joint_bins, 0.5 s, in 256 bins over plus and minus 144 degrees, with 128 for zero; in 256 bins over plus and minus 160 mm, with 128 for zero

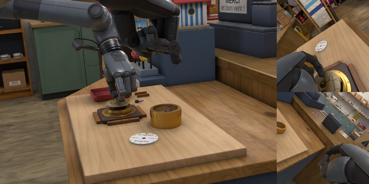R joints 59 88 -28 109 -87 74 -161, 516 -192 1085, 8 3 -100, 92 37 9, 0, tips 35 77 95, 30 110 120, 6 40 65, -13 38 60. L joints 94 88 -96 100 139 -58 -62, 554 286 904, 0 0 -100, -24 97 0, 15, tips 17 -24 108, 26 -68 109, 6 -43 75, -13 -40 66. Torso joints 538. Camera 383 -698 1195, 22 94 -26, 97 -24 -7

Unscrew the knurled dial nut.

128 128 128 128 128 128 128 0 128 128 128 128 128 128 128 128 128 128 128 128 124 111 135 109 127 95 88 41 128 128 128 128 128 128 128 128 128 128 128 128 128
